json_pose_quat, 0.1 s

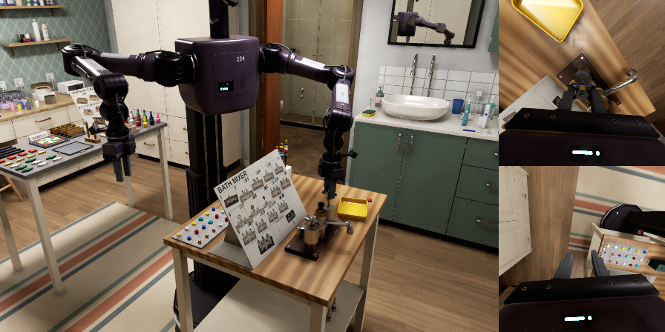R 205 -469 310, 0 0 -100, -64 77 0, 36. L 487 183 161, 0 0 -100, 93 -36 0, 29. Base. Camera 1337 -781 814, -75 53 -40, 58 81 -1
{"right": {"position": [0.205, -0.469, 0.310], "rotation": [0.000, -0.339, 0.941, 0.000], "gripper": 0.036}, "left": {"position": [0.487, 0.183, 0.161], "rotation": [0.001, -0.825, -0.566, -0.002], "gripper": 0.029}, "base": [0.000, 0.000, 0.000]}

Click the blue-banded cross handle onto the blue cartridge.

{"left": {"position": [0.486, 0.185, 0.161], "gripper": 0.021}}
